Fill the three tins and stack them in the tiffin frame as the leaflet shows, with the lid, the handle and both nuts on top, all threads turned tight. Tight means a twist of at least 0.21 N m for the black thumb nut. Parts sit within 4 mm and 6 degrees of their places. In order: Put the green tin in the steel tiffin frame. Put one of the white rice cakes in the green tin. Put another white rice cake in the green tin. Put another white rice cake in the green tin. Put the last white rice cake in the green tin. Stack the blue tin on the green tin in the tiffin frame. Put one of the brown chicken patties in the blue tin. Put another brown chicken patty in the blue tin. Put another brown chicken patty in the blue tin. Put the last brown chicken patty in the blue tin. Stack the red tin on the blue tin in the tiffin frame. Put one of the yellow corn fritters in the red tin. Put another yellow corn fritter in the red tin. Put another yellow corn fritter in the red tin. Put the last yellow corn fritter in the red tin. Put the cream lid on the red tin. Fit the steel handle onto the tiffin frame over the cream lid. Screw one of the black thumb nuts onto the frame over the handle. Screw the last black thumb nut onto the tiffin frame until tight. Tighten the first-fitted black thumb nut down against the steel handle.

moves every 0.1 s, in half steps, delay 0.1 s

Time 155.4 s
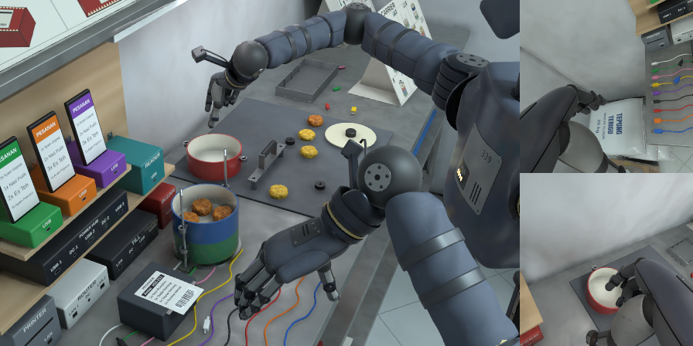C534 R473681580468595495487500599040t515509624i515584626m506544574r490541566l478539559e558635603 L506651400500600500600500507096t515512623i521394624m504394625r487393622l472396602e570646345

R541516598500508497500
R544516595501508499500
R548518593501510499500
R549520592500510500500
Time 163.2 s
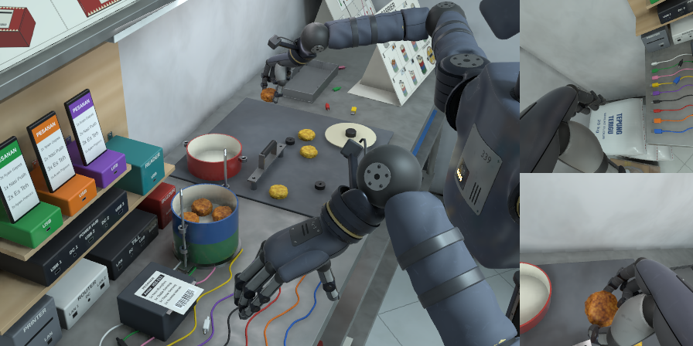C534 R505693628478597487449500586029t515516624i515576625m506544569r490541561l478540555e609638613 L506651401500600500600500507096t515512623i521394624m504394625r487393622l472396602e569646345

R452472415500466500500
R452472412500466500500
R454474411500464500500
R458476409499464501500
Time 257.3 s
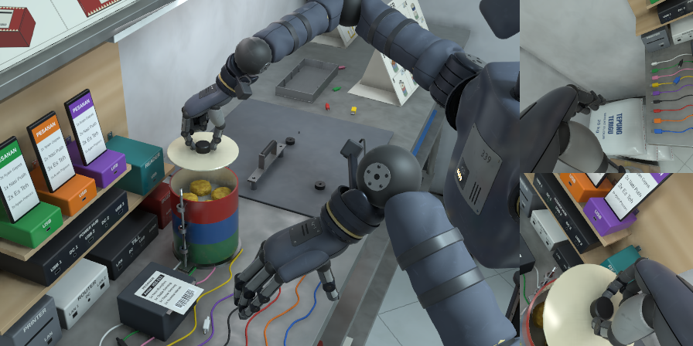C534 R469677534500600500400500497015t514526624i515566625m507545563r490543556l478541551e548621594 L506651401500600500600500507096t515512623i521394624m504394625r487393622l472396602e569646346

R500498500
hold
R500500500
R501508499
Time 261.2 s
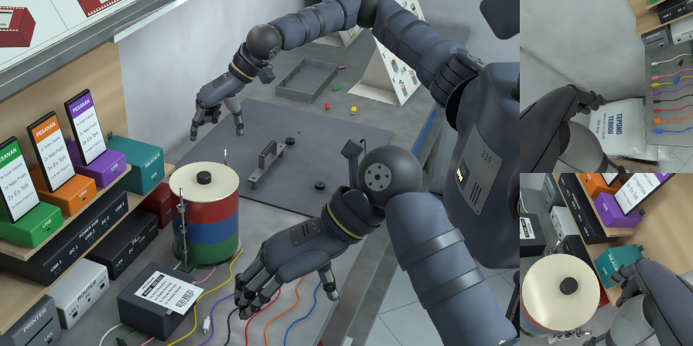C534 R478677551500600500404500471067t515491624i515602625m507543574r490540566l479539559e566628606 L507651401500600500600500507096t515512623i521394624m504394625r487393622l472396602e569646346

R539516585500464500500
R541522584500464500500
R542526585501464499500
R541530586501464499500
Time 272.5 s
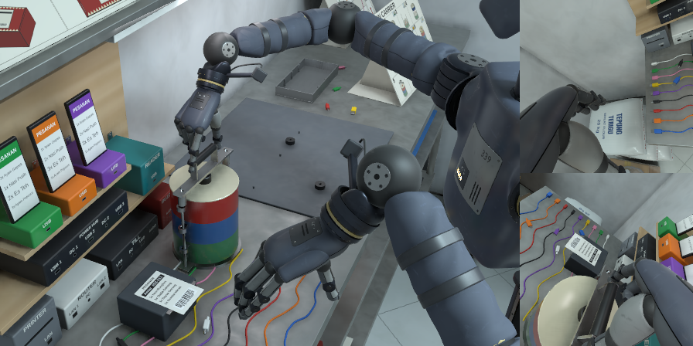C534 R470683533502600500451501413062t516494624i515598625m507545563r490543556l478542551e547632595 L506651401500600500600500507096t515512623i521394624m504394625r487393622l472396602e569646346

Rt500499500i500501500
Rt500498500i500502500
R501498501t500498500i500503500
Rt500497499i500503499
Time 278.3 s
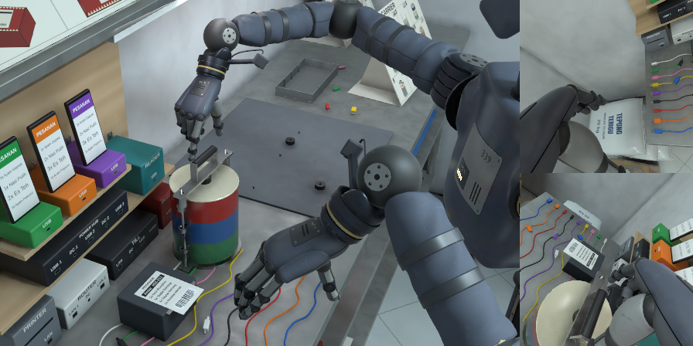C534 R472670533502600500453500412057t515495625i515592626m507544574r490540566l478539560e549627596 L506651400500600500600500507096t515512623i521394624m504394625r487393622l472396602e569646345

R586462527500474503500t500510500i500488500e559498540
R600480536499470504500t500512500i500488500
R602494540497466503500t500512500i500495500
R599506543499464501500t500511500i500496500
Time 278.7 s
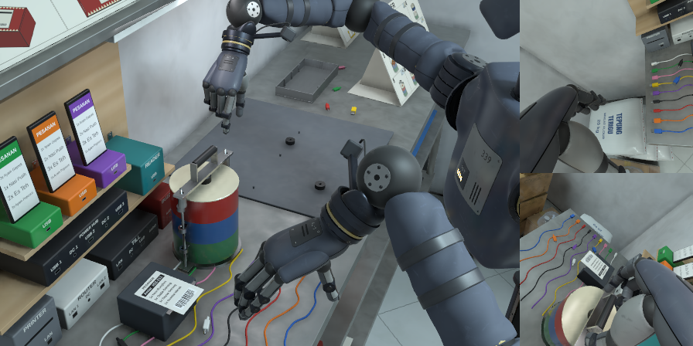C534 R490662540498600499471498404036t515510625i515577625m507544574r490540566l478539560e563629605 L506651401500600500600500507096t515512623i521394624m504394625r487393622l472396602e569646346

R595514544499464501500t500499500i500497500
R590522545499462501500t500503500i500490499m500500499r500500499l501501499
R585532548499462501500t500503500i500499500m499500501r500500501l501500500
R578542553497462503500t500507499i500495499m499500500r500500499l500500499
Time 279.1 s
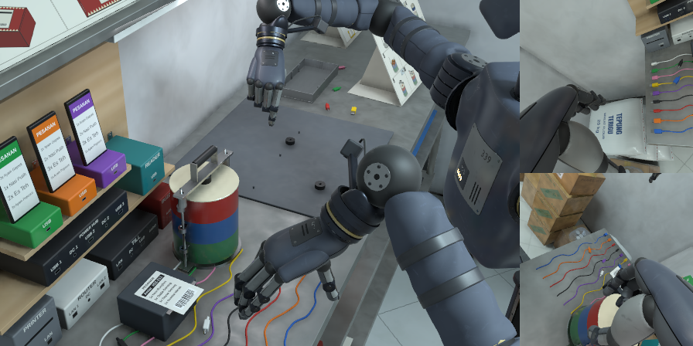C534 R510666549496600497499497400027t515515625i515571625m507544573r490540565l479539559e579635611 L506651400500600500600500507096t515512623i521394624m504394625r487393622l472396602e569646346

R572550555496462501500t500503500i500504501m500500501r500500501l500500501
R565560557497462500500i500503500
R556568557499464501500
R551574557497464503500
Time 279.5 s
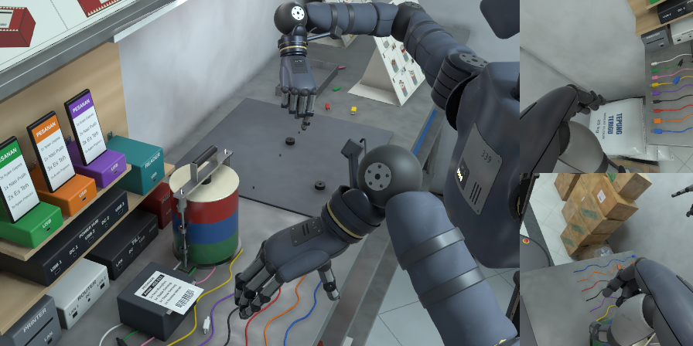C534 R525677561495600494527495404024t515520624i515573625m506544574r490540566l479539560e592639613 L506651401500600500600500507096t515512623i521394624m504394625r487393622l472396602e569646346

R547578558497464503500
R538582558499466501500
R530586558499468501500
R525588557499468501500
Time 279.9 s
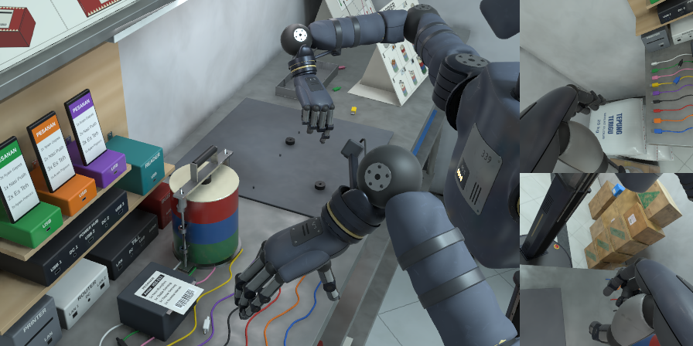C534 R535695574496599490551494414024t515520625i515574625m506544574r490540567l479539560e596639614 L507651401500600500600500507096t515512623i521394624m504394625r487393622l472396602e569646346

R521588555499470501500
R517580548499474501500
R511568540499478501500
R507552530499484501500
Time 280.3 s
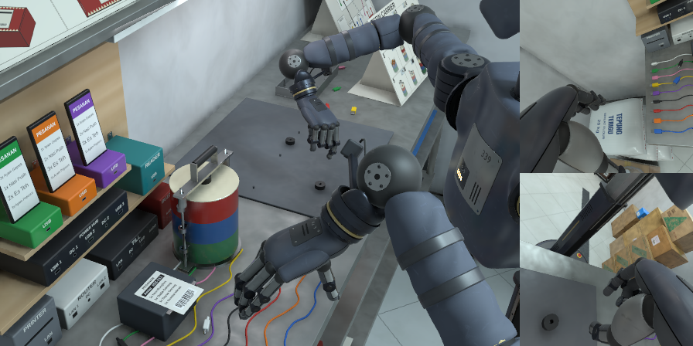C534 R539713585497599487568493427024t515520625i515574625m506544574r490540567l479539560e592640614 L506651401500600500600500507096t515512623i521394624m504394625r487393622l472396602e569646346

R504538521499488501500
R503520511
R501506504
hold
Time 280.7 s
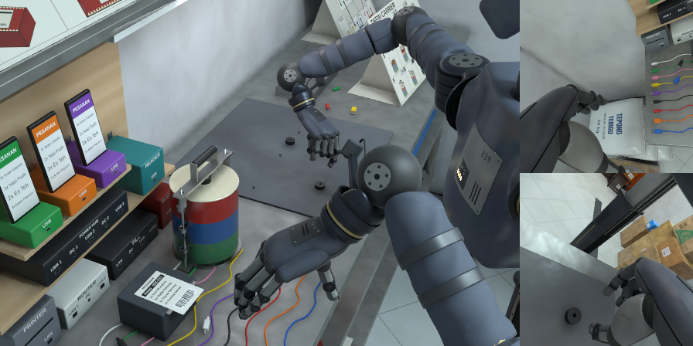C534 R540720589497599486573492432024t515520625i515574625m506544574r490540567l479539560e590640613 L506651401500600500600500507096t515512623i521394624m504394625r487393622l472396602e569646346

hold
R500508500
R500522500501500501500
R501544499
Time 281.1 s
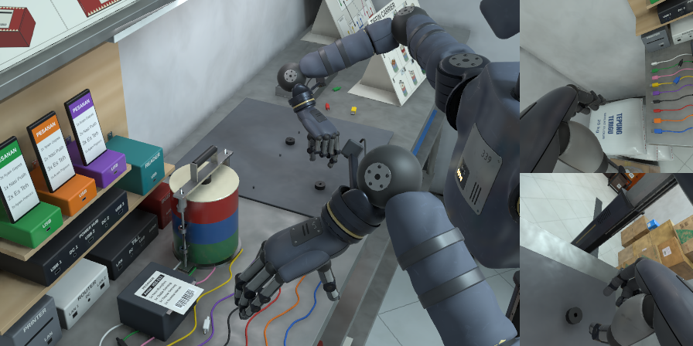C534 R540721589497599486573493432024t515520625i515574625m506544574r490540567l479539560e589640613 L506651401500600500600500507096t515512623i521394624m504394625r487393622l472396602e569646346

R504558499
R504562501
R501556501501502501500
R501542499
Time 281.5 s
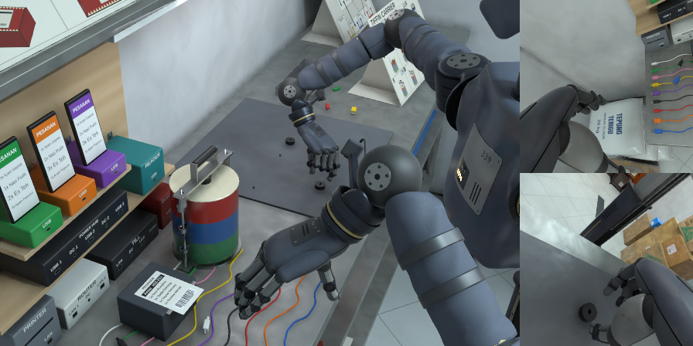C534 R541734589497599487573493432024t515520625i515574625m506544574r490540567l479539560e584643612 L506651401500600500600500507096t515512623i521394624m504394625r487393622l472396602e569646346

R501526499
R500512500
hold
hold
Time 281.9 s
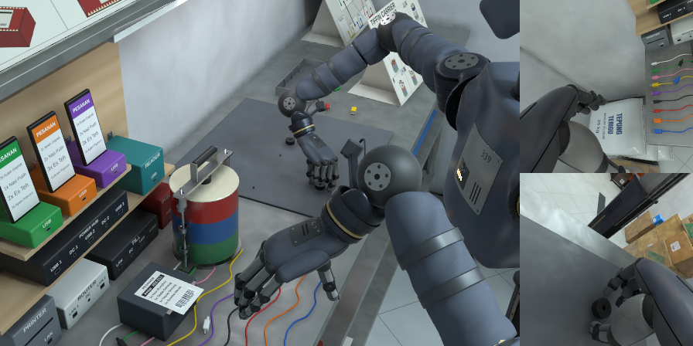C534 R541739589496599487572494431024t515520625i515574625m506544574r490540567l479539560e582643612 L506651401500600500600500507096t515512623i521394624m504394625r487393622l472396602e569646346

Rt500506500i500496500
hold
Ri500496500
Rt500505500i500496500
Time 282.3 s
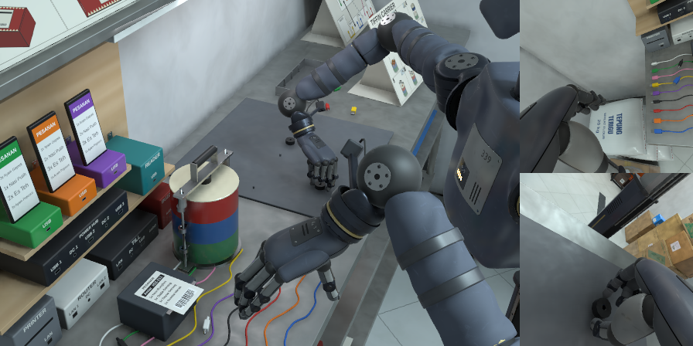C534 R541739589496599487572494431017t515525625i516570625m506544574r490540567l479539560e582643612 L506651401500600500600500507096t515512623i521394624m504394625r487393622l472396602e569646346

Rt500504500
Rt500505500i500496500
Rt500505500i500496500
Rt500501500i499500500
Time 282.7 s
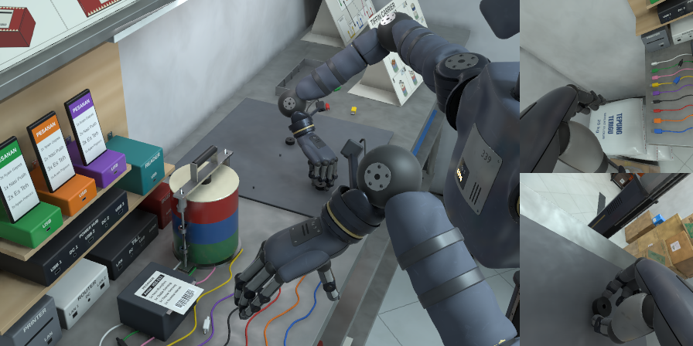C534 R541739589496599487572494431011t515529625i515567625m506544574r490540567l479539560e582643612 L506651401500600500600500507096t515512623i521394624m504394625r487393622l472396602e569646346

Rt500505498i500496499m500500499r500500499l500500499
Rt501509497i501492498m500500497r500500497l500500497
Rt501511497i502489497l501500497
Rm500500497r500500497
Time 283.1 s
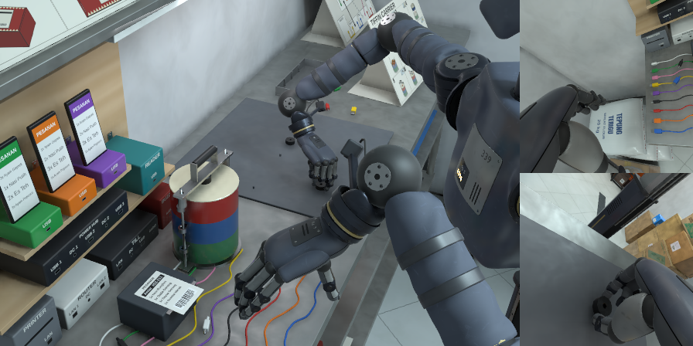C534 R541739589496599487572494431010t515530624i515567625m507544572r490540564l479539558e582643612 L506651401500600500600500507096t515512623i521394624m504394625r487393622l472396602e569646346

Ri501489497m500500497r500500497l501501497
Rm500500497r500500497
Rt500511497m500500497r500500497l500500498
Rm500500497r500500497l500500498
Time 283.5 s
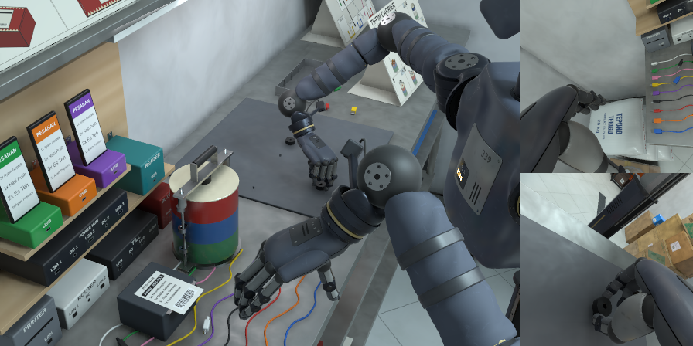C534 R541739589496599487572494431010t515530624i515566625m507544568r490540561l479540555e582643612 L506651401500600500600500507096t515512623i521394624m504394625r487393622l472396602e569646346

hold
R500494500m500500497r500501497l500501498
R500486500
R501470501
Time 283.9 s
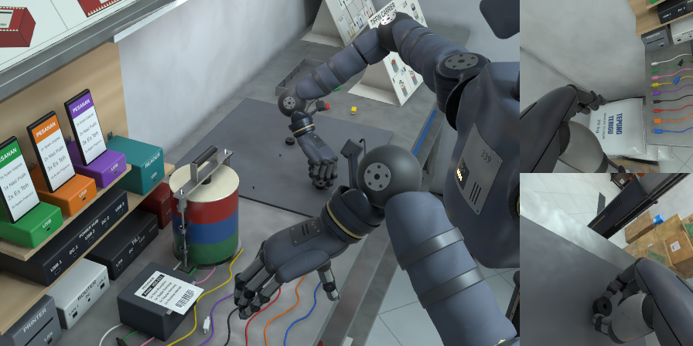C534 R541737589496599487572494431010t515530624i515566625m507544565r490541557l479541552e583643612 L506651401500600500600500507096t515512623i521394624m504394625r487393622l472396602e569646346

R501452501m500501498r499501499l500501499
R497432497
R492414494
R482408487500502500500r500502499
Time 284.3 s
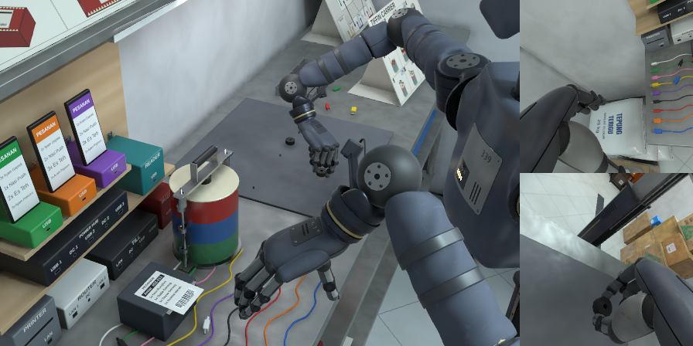C534 R540723589496599487572494431010t515530624i515566625m507545563r490541557l478542551e590640613 L506651401500600500600500507096t515512623i521394624m504394625r487393622l472396602e569646346

R468410479499504499500
R456414473500506497500
R451418470500506497500
R448422467499506499500
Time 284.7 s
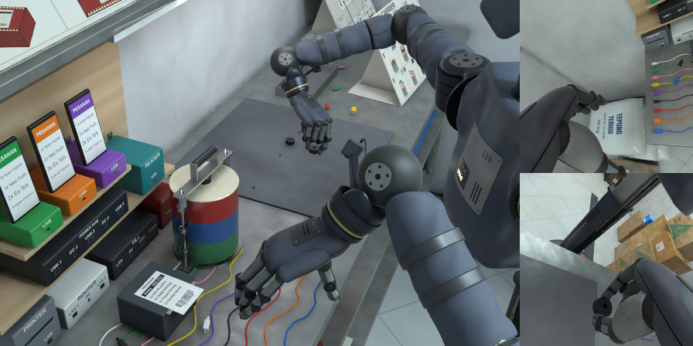C534 R531704583496599487570494429010t515530624i515566625m507545563r490543556l478542551e588639613 L506651401500600500600500507096t515512623i521394624m504394625r487393622l472396602e569646346

R445424467500508500500
R442426464500508500500
R439428462500508500500e446488489
R435432460500508500500e442484484 Le503496497
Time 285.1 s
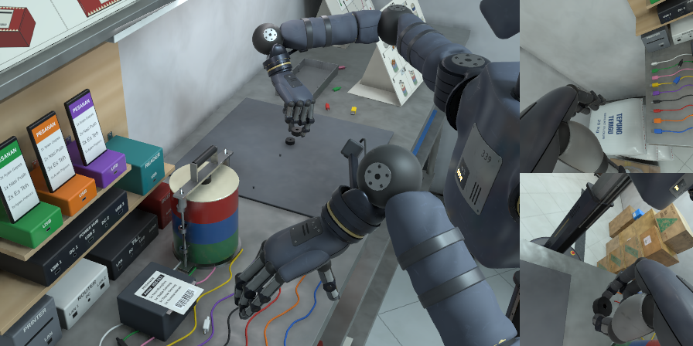C534 R519687576496599488565493425010t515530624i515566625m507545563r490543556l478542551e578638611 L506651401500600500600500507096t515512623i521394624m504394625r487393622l472396602e569646345

R434438459500508500500e436482479
R431444456499510501500
R427450455499510501500
R422458453500510500500
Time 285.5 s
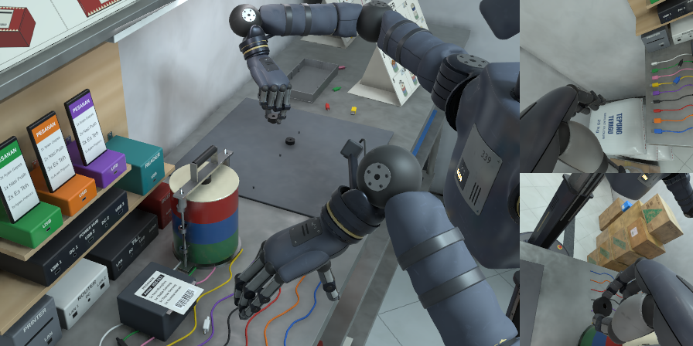C534 R503675566495599487560493420010t515530624i515566625m507545563r490543556l478542551e563635606 L506651401500600500600500507096t515512623i521394624m504394625r487393622l472396602e570646345

R420466450500510500500
R421476452500510500500
R428486456499510501500e439484456
R442494464500508503500
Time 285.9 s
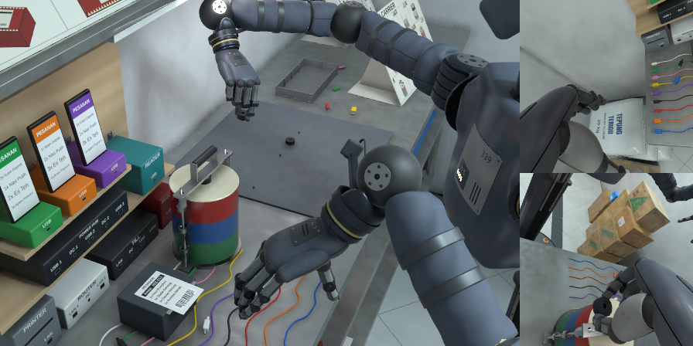C534 R486669556495599487554492416010t515530624i515566625m507545563r490543556l478542551e548632596 L506651400500600500600500507096t515512623i521394624m504394625r487393622l472396602e570646345

R462498476501506501500
R482502487
hold
R499500501
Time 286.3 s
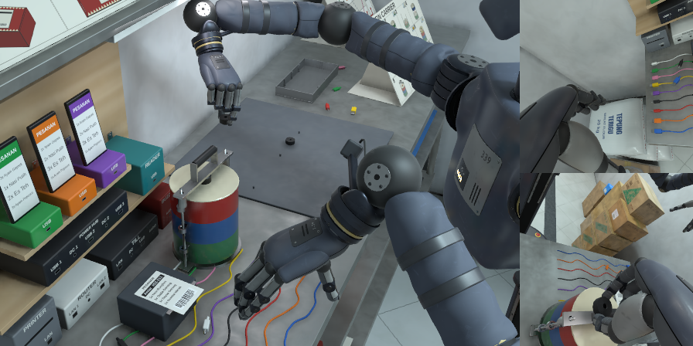C534 R481669552494599488552493415010t515530624i515566625m507545563r490543556l478542551e543631592 L506651400500600500600500507096t515512623i521394624m504394625r487393622l472396602e569646345

hold
hold
R500508500
R501520501
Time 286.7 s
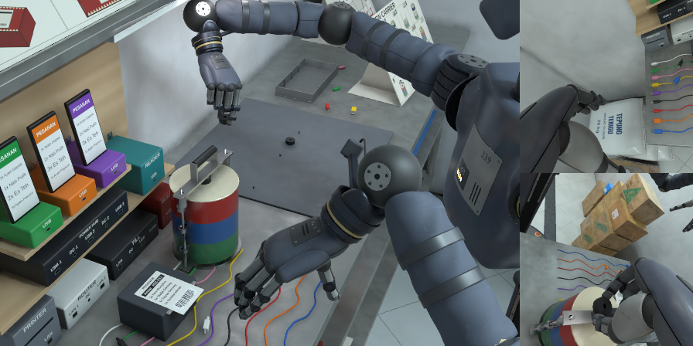C534 R480670553494599488552493415010t515530624i515566625m507545563r490543556l478542551e543631592 L506651400500600500600500507096t515512623i521394624m504394625r487393622l472396602e569646345

R501536504499500501500
R500546506
R500548503
R501544501
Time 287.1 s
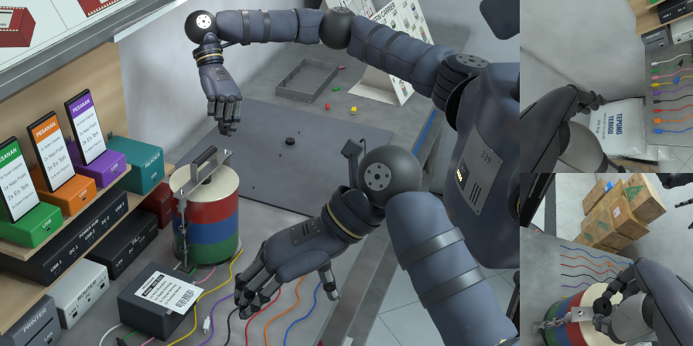C534 R480679553493599488552493415010t515530624i515566625m507545563r490543556l478542551e544635593 L506651401500600500600500507096t515512623i521394624m504394625r487393622l472396602e569646345

R500534500
R501522499
R501510499
hold
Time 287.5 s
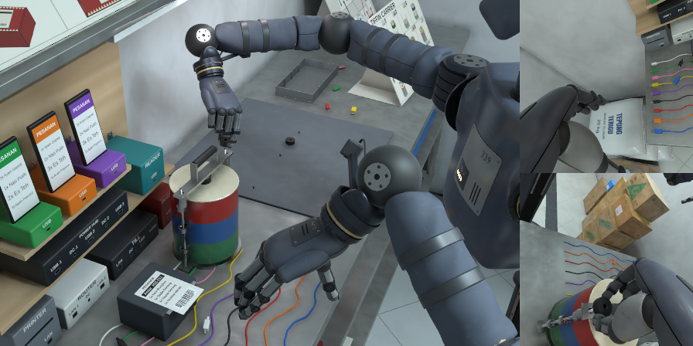C534 R481684553493599487552493415010t515530624i515566625m507545563r490543556l478542551e544637593 L506651401500600500600500507096t515512623i521394624m504394625r487393622l472396602e569646345

hold
hold
R499504501
R499508501
R500512500
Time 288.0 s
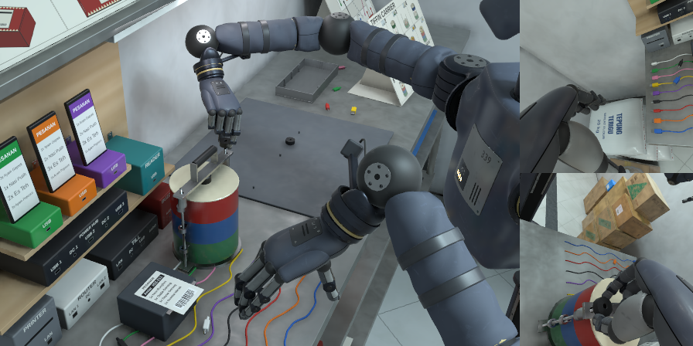C534 R480685553493599487552493415010t515530624i515566625m507545563r490543556l478542551e544638593 L506651401500600500600500507096t515512623i521394624m504394625r487393622l472396602e569646345

R500512500e501494499
R500510500e500496500
R500506500
hold
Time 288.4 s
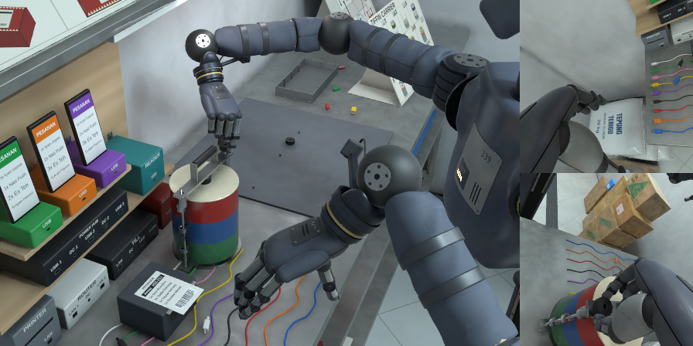C534 R480687553493599488552493415010t514530624i515567625m507545563r490543556l478542551e544638593 L506651400500600500600500507096t515512623i521394624m504394625r487393622l472396602e570645345

hold
hold
hold
R501500499500516497500t502512497i502487497
R501500499499536496500t502514496i502485496
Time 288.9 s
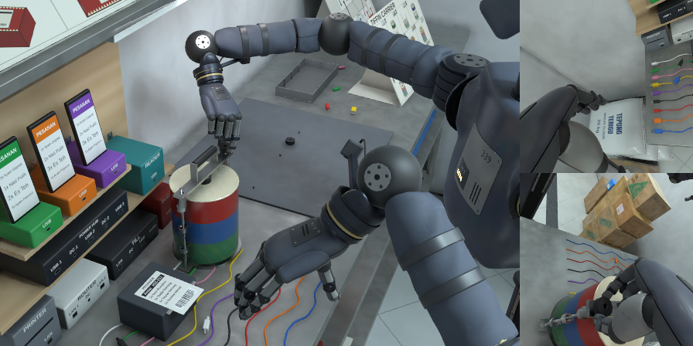C534 R480688553493599488547493412010t514530624i515566625m507545563r490543556l478542551e544638594 L506651400500600500600500507096t515512623i521394624m504394625r487393622l472396602e570645345

R501500499496566493500
R501500499494592489500t502515496
R501500501493602487500e583494553 Le500498500
R501500501492602489500
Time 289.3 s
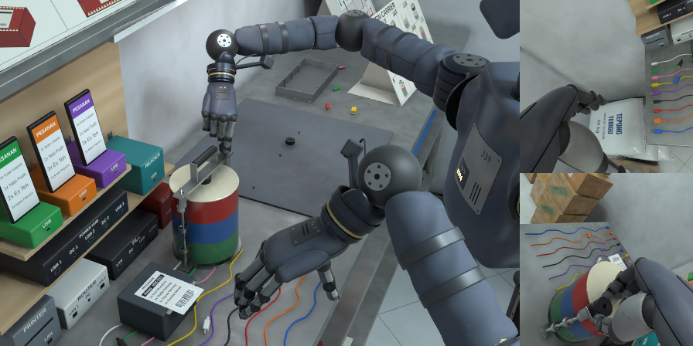C534 R481688553494599489487488401010t514531624i515566625m507545563r490543556l478542551e558638603 L506651401500600500600500507096t515512623i521394624m504394625r487393622l472396602e570645345

R500500500493594490500
R500500500493586490500
R499502501494580491500
R499502501494574491500
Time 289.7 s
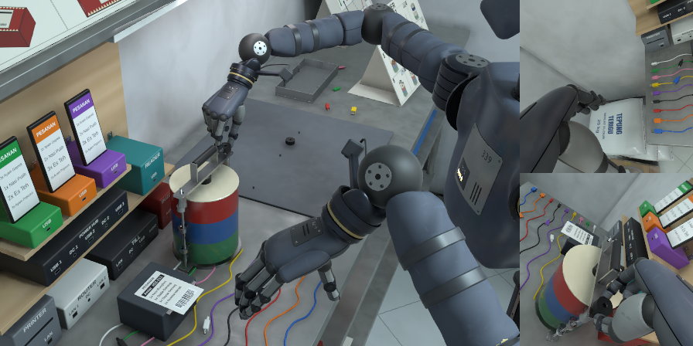C534 R481688553494599489428488431010t514531624i515566625m507545563r490543556l478542551e571637609 L507651400500600500600500507096t515512623i521394624m504394625r487393622l472396602e570645345

R501502501494570491500
R501502501494570491500
R500502503494572491500
R500502503494574491500e489490494
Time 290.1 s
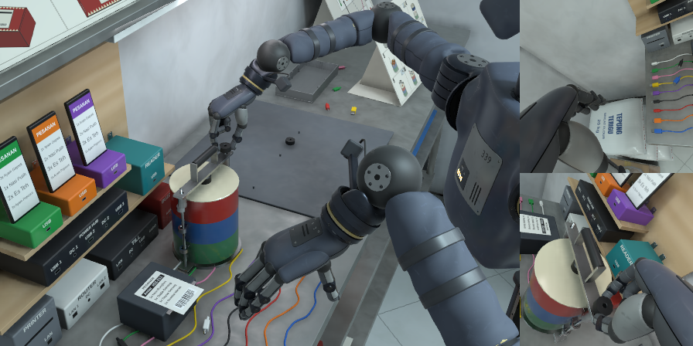C534 R481688553494599488403492477010t514531624i515567625m507545563r490543556l478542551e573637610 L506651400500600500600500507096t515512623i521394624m504394625r487393622l472396602e570645345

R500502503494580491500
R499502501494590489500
R500502503493598487500
R500502503493602487500
